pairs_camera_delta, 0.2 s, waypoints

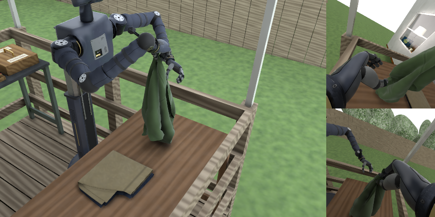R -28 -245 1421, -10 49 86, 66 -62 43, 0, tips 15 41 124, 21 50 126, 5 48 126, -12 47 122, -28 49 109. L 56 -179 1775, -30 85 -44, -95 -20 25, 49, tips 15 -15 124, 21 -79 125, 4 -79 125, -13 -79 122, -28 -82 109. Base. Camera 1224, 2 -81 -59

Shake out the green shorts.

R: position x=-1 y=-2 z=+2 rotation rx=+0.5 ry=-0.7 rz=-1.6 thumb thumb_x=+6 thumb_y=+42 thumb_z=-26 index index_x=-3 index_y=-26 index_z=-14 middle middle_x=+1 middle_y=-14 middle_z=-8 ring ring_x=+0 ring_y=+0 ring_z=+0 little little_x=+0 little_y=+0 little_z=+0 | L: position x=+2 y=+1 z=-1 rotation rx=-0.3 ry=+0.9 rz=+1.2 thumb thumb_x=+0 thumb_y=+0 thumb_z=+0 index index_x=+0 index_y=+0 index_z=+0 middle middle_x=+0 middle_y=+0 middle_z=+0 ring ring_x=+0 ring_y=+0 ring_z=+0 little little_x=+0 little_y=+1 little_z=+0 | base forward=+0 left=+0 turn_left=+0.0
